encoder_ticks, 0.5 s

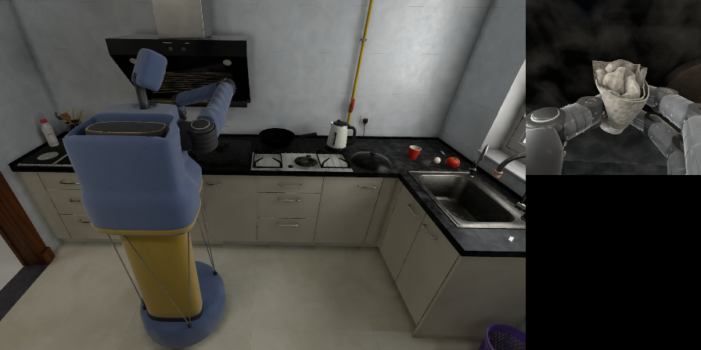R joints 101 8 -112 85 -68 4 77, 850 91 874, 16 0 -99, 0 100 0, 16, tips 0 -10 176, 15 31 177, -15 25 178. Torso joints 662. Base. Camera -1049 -522 1754, 85 0 -53, 1 -100 1
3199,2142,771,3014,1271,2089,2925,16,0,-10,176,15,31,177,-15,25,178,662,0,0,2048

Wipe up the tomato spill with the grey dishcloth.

3284,2171,781,3204,1262,2050,3073,1,0,-4,174,15,28,177,-15,17,176,664,0,0,2048
